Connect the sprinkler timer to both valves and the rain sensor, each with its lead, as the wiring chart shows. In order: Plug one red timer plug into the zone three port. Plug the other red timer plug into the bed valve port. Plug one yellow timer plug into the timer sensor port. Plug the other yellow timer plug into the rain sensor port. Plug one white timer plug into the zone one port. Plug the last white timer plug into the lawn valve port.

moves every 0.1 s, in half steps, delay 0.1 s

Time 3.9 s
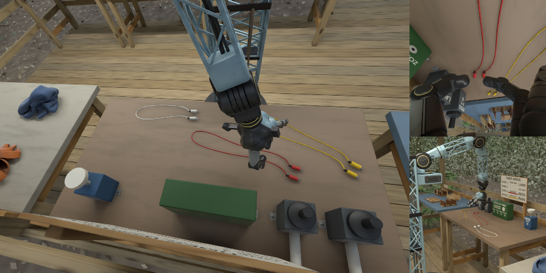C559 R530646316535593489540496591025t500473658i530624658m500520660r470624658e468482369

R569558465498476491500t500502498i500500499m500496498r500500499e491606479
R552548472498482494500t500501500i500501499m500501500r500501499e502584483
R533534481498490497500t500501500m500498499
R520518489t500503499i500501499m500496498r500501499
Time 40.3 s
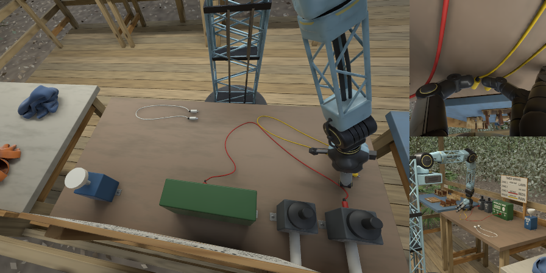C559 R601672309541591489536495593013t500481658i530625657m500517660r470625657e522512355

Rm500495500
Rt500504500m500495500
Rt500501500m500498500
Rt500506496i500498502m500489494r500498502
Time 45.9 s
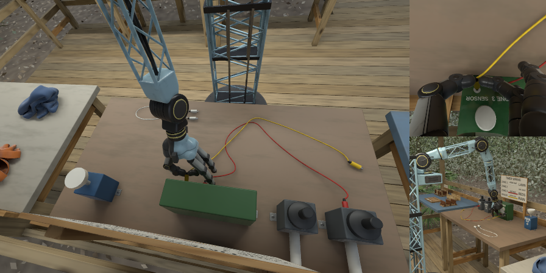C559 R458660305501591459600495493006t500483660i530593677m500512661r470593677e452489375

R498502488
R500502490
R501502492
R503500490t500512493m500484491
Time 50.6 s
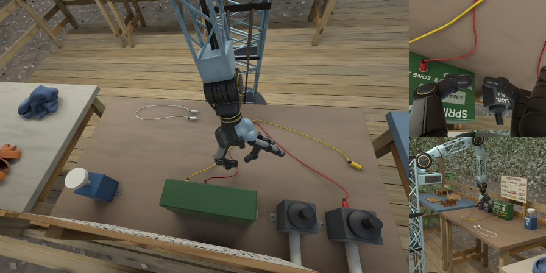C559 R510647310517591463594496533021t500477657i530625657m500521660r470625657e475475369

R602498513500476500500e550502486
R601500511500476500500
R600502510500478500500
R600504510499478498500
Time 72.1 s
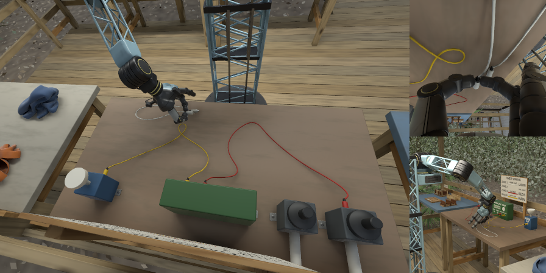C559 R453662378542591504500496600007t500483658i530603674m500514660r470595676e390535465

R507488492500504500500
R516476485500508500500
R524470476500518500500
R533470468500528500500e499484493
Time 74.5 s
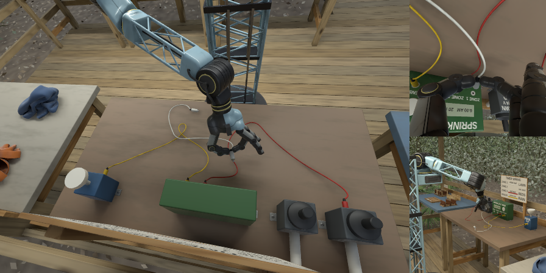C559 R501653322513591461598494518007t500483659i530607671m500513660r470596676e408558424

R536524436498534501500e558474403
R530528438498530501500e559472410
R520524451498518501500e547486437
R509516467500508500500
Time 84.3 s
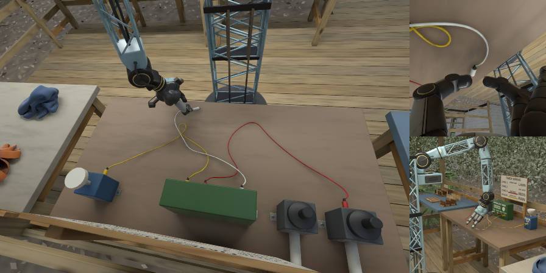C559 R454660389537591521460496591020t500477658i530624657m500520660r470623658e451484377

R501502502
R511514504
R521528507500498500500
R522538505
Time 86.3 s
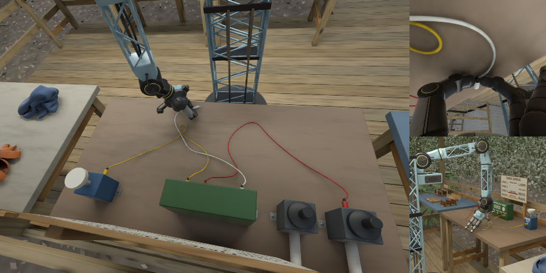C559 R458671390537591521459496591007t500483659i530624657m500513661r470623658e449495375

R500498500t500517489i500492506m500473481r500491507
R497486500t500518489i500492506r500490507
R496474498t500516489i500492506m500475483r500493505
R495466497t500513492i500492505m500480488r500496503
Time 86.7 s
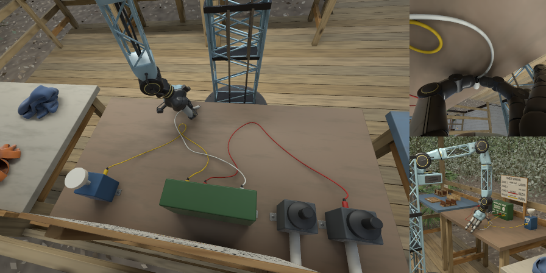C559 R458670390537591521459496591007t500483659i530616664m500513661r470611668e449493375

R495464497t500509494i500492505m500485492r500498501
R493468498i500492505m500486492r500501499
R496476498i500492505
R499488498i500492505r500499501
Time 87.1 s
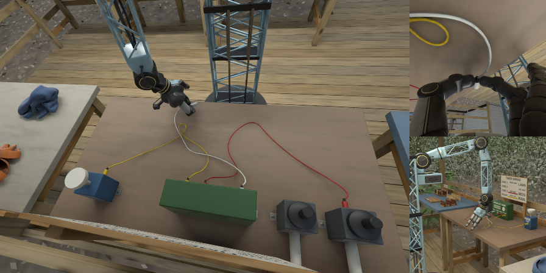C559 R456663390537591521459496591007t500483659i530606670m500513661r470605672e451487376

Ri500493504r500496502
Rr500497502
Rr500501499
R502496499r500499500
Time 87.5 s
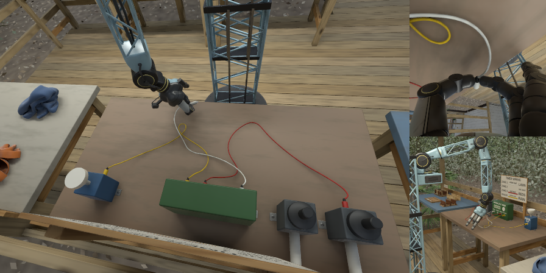C559 R456662389537591521459496591007t500483659i530598675m500513661r470603673e452485376

R509488493500504500500i500499500r500499500
R520478484500508500500r500497501
R533474474500518500500i500499500r500496502
R545474467500528500500i500498501r500495502e503470510
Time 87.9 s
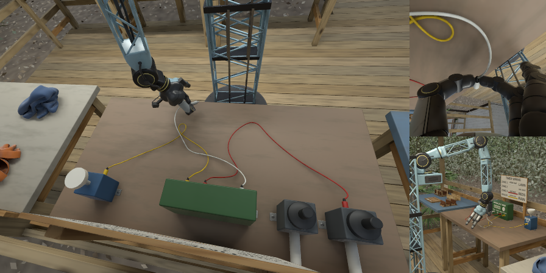C559 R458659388537591520462496592007t500483659i530596676m500513661r470602673e453483376

R551478462500534500500t500510494m500484491r500495502
R553480460500536500500t500511493m500482489
R557482460499538498500t500513492m500479487r500497501
R558484457499538498500t500515491m500477485
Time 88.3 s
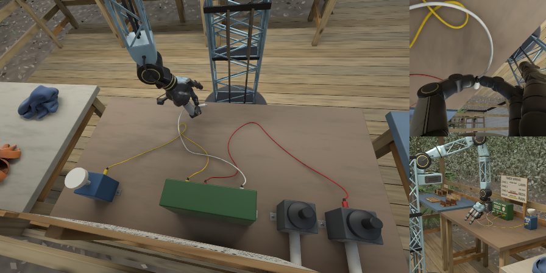C559 R469654379541591511485495599007t500483659i530595677m500513661r470597675e455477378

R556488458500536500500t500516489m500475482
R559490455500536500500t500518488m500473480
R561492454499536498500
R559492455499536498500
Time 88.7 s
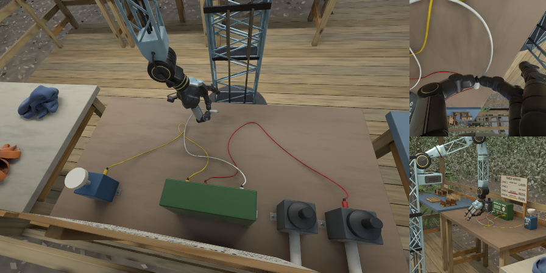C559 R483651368542591498516495599006t500483659i530595677m500513661r470595676e454474380

R558494454497536500500m500473481e450506527
R558494457498534501500e424520540
R540496470500526500500e417528543
R526496482499516498500e442526530
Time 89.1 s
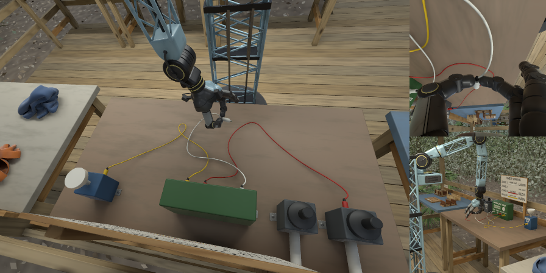C559 R495650358540591487541495591006t500483659i530595677m500513661r470595676e443477386

R521498488500512497500e508504494
R520500484500512500500e568484461
R522498480498512501500e579480458
R524498478497516500500e574486461
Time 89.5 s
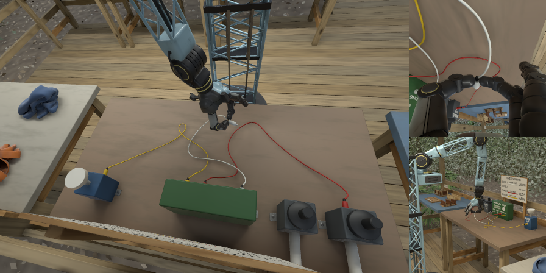C559 R499650355539591484548495587006t500483659i530595677m500513661r470595676e447476383

R533500471499524498500e592488455
R549500459500530500500e612488452
R559502453500534503500e620490455
R561502451500536503500e620494461
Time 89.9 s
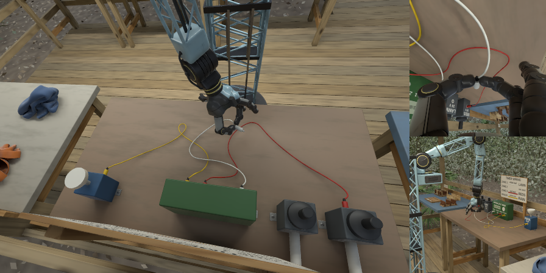C559 R507650347536590477563495578006t500483659i530595677m500513661r470595676e465474374

R558502451500536503500
R560502450498536501500
R563504447498536501500
R560506447501536502500
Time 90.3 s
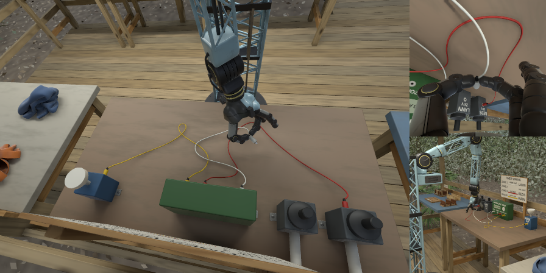C559 R521651335527591467583495555006t500483659i530595677m500513661r470595676e494474365

R559508445501536502500
R559508445498538501500
R559510445498538501500
R558512444500536503500
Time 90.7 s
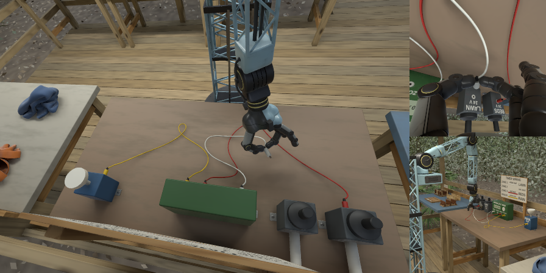C559 R531652324519591462594495533006t500483659i530595677m500513661r470595676e511475363

R555516441500536503500
R554520439498536501500
R550522437498534501500
R542524441501530502500
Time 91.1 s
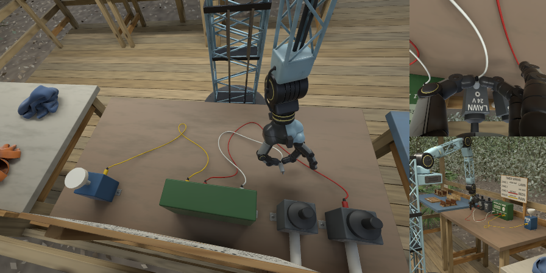C559 R542656310507591459600495507006t500483659i530595677m500513661r470595676e534480362

R531520452500520500500
R518516468498508501500
R505508483
hold
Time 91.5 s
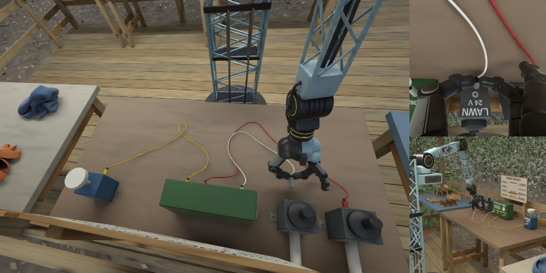C559 R549660300501591458600495491006t500483659i530595677m500513661r470595676e547487363

R500500500
R500500500
R500500497
R499498486
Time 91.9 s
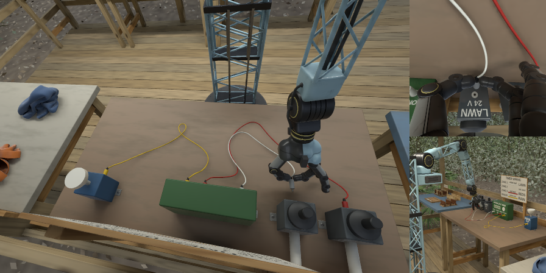C559 R549661299501591458600496492006t500483659i530595677m500513661r470595676e548488363

R496496473
R494496467
R495498468
R497498474
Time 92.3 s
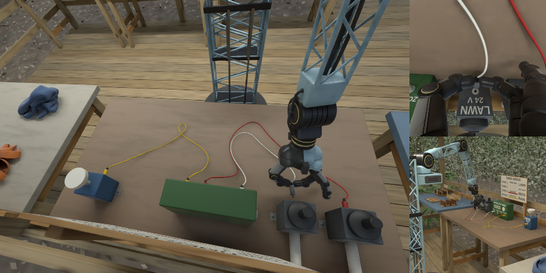C559 R548660293500591458600496492006t500483659i530595677m500513661r470595676e547489363

R497500480
R497500487
R498502491
R501502492
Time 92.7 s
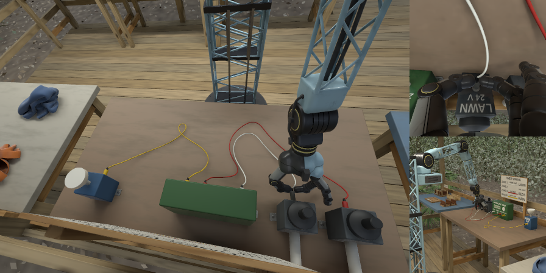C559 R547660289501591458600496492006t500483659i530595677m500513661r470595676e546491362

R500500490
R503498490
R504498489
R504498486
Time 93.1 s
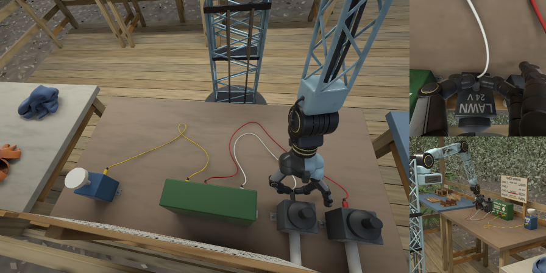C559 R547660288500591458600496491006t500483659i530595677m500512661r470595676e546491362

R506498485
R503496485
R502496483
R501498482
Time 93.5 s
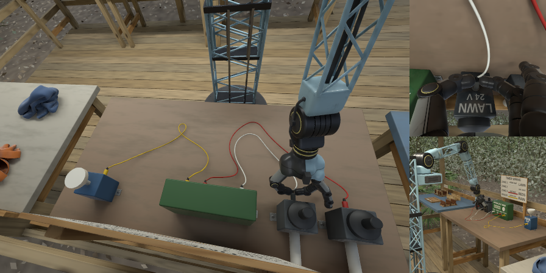C559 R548660288500591459600496491007t500483659i530595677m500513661r470595676e546492362

R499498480
hold
hold
R502498493
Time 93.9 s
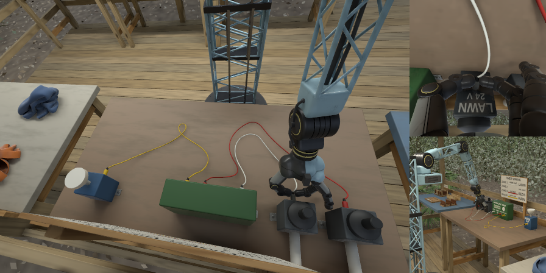C559 R547661287501591458600496492007t500483659i530595677m500513661r470595676e546492362

R500498497
R501500502
R501500504
hold
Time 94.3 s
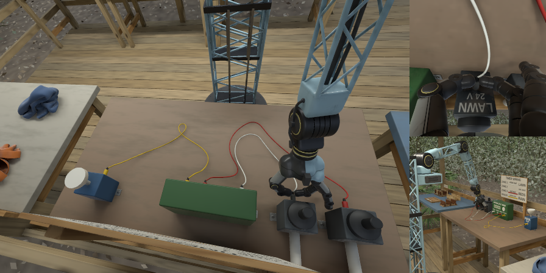C559 R547660287501591458600496492007t500483659i530595677m500513661r470595676e546492362

hold
R499500498
R499500493t500514491m500479486
R499500493t500505497m500492496
Rt500499500m500500501
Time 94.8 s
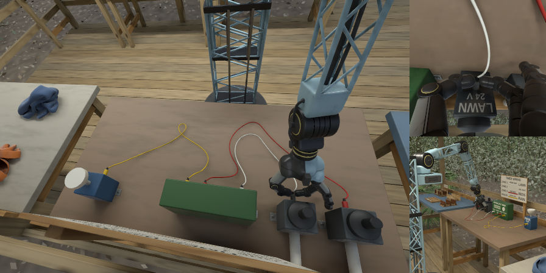C559 R547661287501591458600496492007t500483659i530595677m500513661r470595676e546492362

R500500497m500501500
R500500500t500499500
Rt500498500m500502500
Rt500496500m500504500
Rt500492500i500510495m500507500r500509496
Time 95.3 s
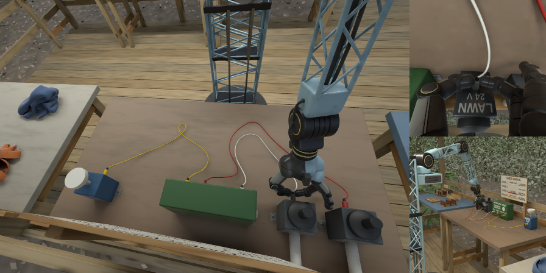C559 R548661287501591458600496492009t500481659i530595677m500514661r470595676e546492362

Rt500495499i500517491m500507499r500513494
Rt500498499i500519489r500523486
Ri500516490m500502499
R500496503i500511491r500516488
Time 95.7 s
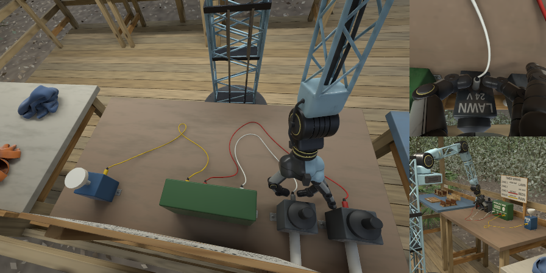C559 R547661287501591458600496492021t500476658i530609669m500520660r470608670e546492362

R500482510t500498500i500509493m500502500r500510492
R502464522t500498500i500508493
R504444537i500509492
R507432551503500500500t500498500i500505496m500502500
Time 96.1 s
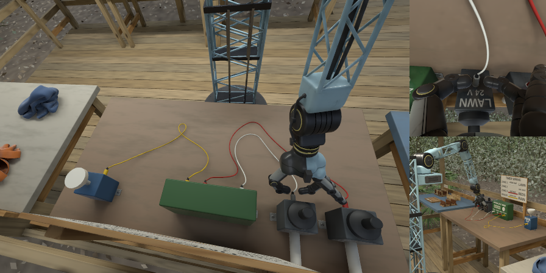C559 R548657289501591458600495492023t500476658i530619662m500522660r470624658e546488363

R509428562507500499500t500495500i500503497m500505500
R509428569510500500500t500492500m500508500
R509430575511500501500t500489501m500510500
R510434577513500500500t500488505m500511505
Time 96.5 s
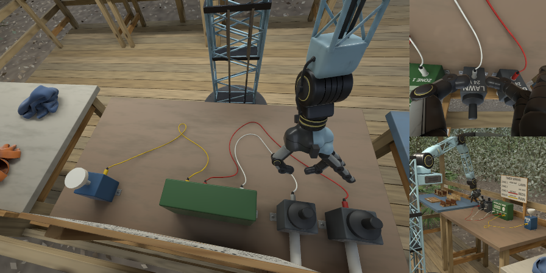C559 R550642302501592461600495492031t500472658i530624658m500526660r470624657e547470370

R510434577513500500500t500488509m500511509
R509436575513500500500t500492508
R509438572513500500500
R509446562513500500500
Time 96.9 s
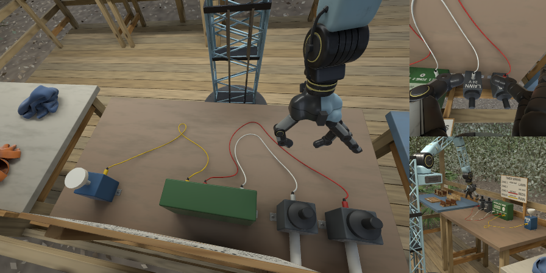C559 R552627318502595468600495492058t500459665i530625657m500540668r470624657e548453379

R506462543t500498501
R504478527506500501500t500500499
R503492513
hold
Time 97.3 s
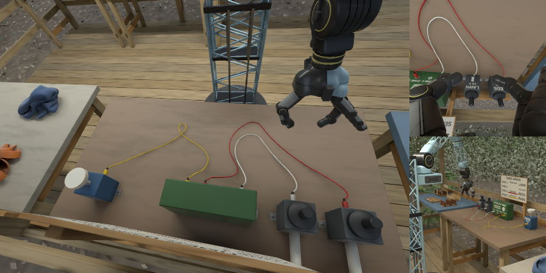C559 R554619329502596473600496492061t500456668i530625657m500541669r470624657e548444387

R500500500
hold
hold
hold
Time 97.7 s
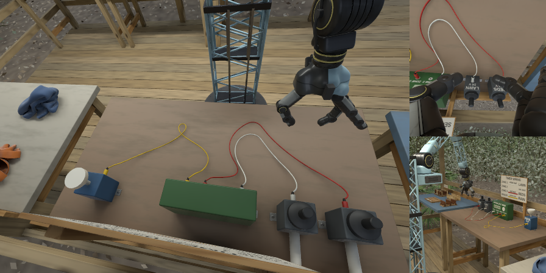C559 R554618329502597474600496492060t500457667i530625657m500541669r470624657e548443387

hold
hold
hold
hold
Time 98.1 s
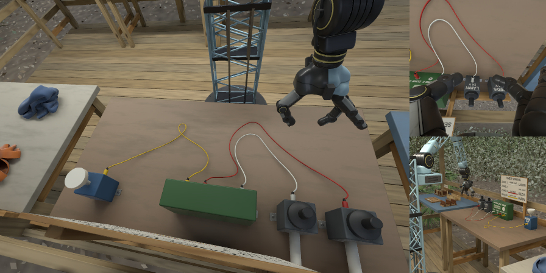C559 R554618329502597474600496492060t500457667i530625657m500541669r470624657e548443387

hold
hold
hold
hold
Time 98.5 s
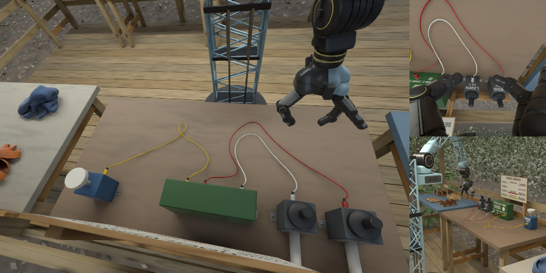C559 R554618329502597474600496492060t500457667i530625657m500541669r470624657e548443387

done
